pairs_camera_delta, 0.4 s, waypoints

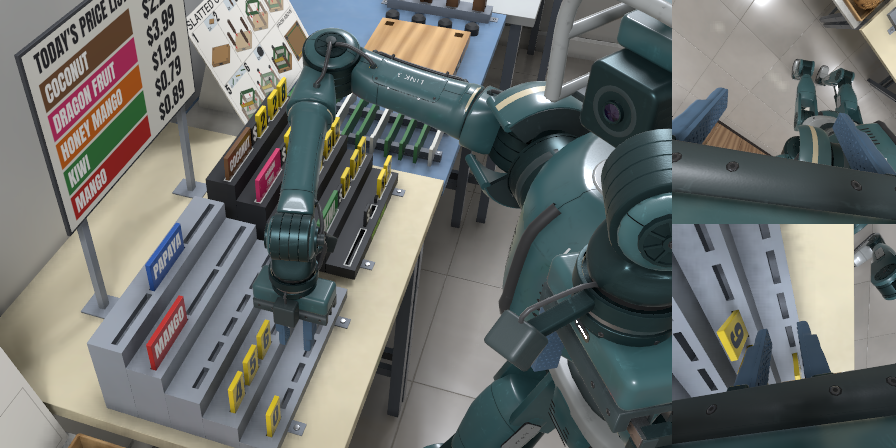R -59 172 1181, -1 74 67, 95 22 -23, 28. L 176 142 567, -1 74 67, -21 -65 73, 110. Base. Camera 1025, 1 -74 -67

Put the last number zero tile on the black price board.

R: position x=-28 y=+69 z=-49 rotation rx=-0.3 ry=-0.2 rz=+0.1 | L: position x=+0 y=+0 z=+0 | base forward=+0 left=+0 turn_left=+0.0
